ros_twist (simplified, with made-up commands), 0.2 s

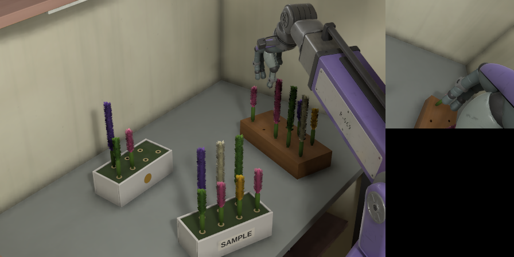R 569 -351 272, 1 0 -100, 86 -51 0, 35, tips 15 22 122, 23 72 123, 6 72 123, -9 31 78, -18 32 70. Camera -139 899 986, 52 -68 -52, -80 -59 -2

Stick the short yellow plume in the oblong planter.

twist: {linear: {x: -0.151, y: -0.172, z: 0.016}, angular: {x: 0.00, y: 0.00, z: 0.00}}
gripper: {position: 0.035}
thumb: {thumb_x: 0.000, thumb_y: 0.000, thumb_z: 0.000}
index: {index_x: 0.000, index_y: 0.000, index_z: 0.000}
middle: {middle_x: 0.000, middle_y: 0.000, middle_z: 0.000}
ring: {ring_x: 0.000, ring_y: 0.000, ring_z: 0.000}
little: {little_x: 0.000, little_y: 0.000, little_z: 0.000}
